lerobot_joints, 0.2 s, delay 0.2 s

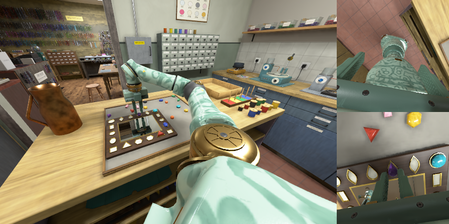R joints 92 76 -71 90 -140 133 6, 436 -501 1116, 0 0 -100, -66 -75 0, 20. L joints 148 23 -91 87 -95 141 -162, 337 90 1392, 0 0 -100, 0 -100 0, 110. Torso joints 368. Base. Head -68 32. Camera 90 -83 1427, 33 -79 -52, -92 -38 0
{"right_j1.pos": 91.7, "right_j2.pos": 75.9, "right_j3.pos": -71.1, "right_j4.pos": 89.9, "right_j5.pos": -140.0, "right_j6.pos": 132.8, "right_j7.pos": 6.3, "right_grip.pos": 18, "left_j1.pos": 147.8, "left_j2.pos": 22.9, "left_j3.pos": -91.4, "left_j4.pos": 87.0, "left_j5.pos": -95.4, "left_j6.pos": 140.7, "left_j7.pos": -162.0, "left_grip.pos": 100, "t1.pos": 368.2, "forward.pos": 0.0, "left.pos": 0.0, "turn_left.pos": 0.0, "pan.pos": -67.5, "tilt.pos": 31.5}

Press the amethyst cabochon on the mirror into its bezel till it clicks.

{"right_j1.pos": 91.6, "right_j2.pos": 75.7, "right_j3.pos": -71.2, "right_j4.pos": 89.3, "right_j5.pos": -140.0, "right_j6.pos": 132.5, "right_j7.pos": 6.0, "right_grip.pos": 0, "left_j1.pos": 147.8, "left_j2.pos": 22.9, "left_j3.pos": -91.4, "left_j4.pos": 87.0, "left_j5.pos": -95.4, "left_j6.pos": 140.7, "left_j7.pos": -162.1, "left_grip.pos": 100, "t1.pos": 368.2, "forward.pos": 0.0, "left.pos": -0.1, "turn_left.pos": 0.0, "pan.pos": -67.4, "tilt.pos": 31.5}
